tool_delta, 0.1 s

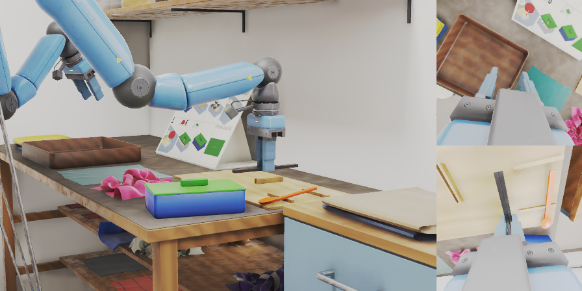R 112 268 1676, 0 100 0, 48 0 -87, 13. L -392 127 2214, 35 85 41, 75 1 -66, 50. Base. Camera 344, 0 13 99, 100 1 0

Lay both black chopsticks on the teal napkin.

R499496498499500500496 L500496502499500500500 B500547500
